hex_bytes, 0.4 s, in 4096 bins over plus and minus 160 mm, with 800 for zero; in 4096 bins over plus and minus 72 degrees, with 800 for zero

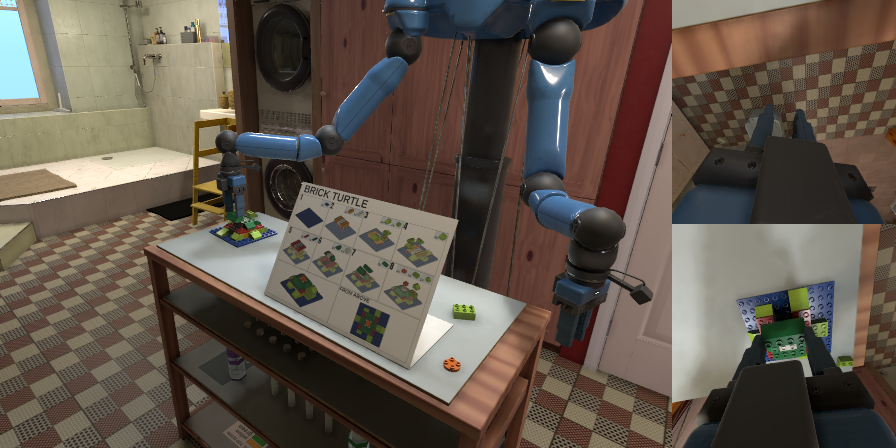R -332 452 1281, 1 100 0, -70 0 71, 56. L 456 489 667, -1 100 0, 86 1 51, 29. Base. Camera 554, 0 36 93, 100 0 0

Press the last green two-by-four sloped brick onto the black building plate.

7F77FD838800800800836800800800800800800AFC800800800
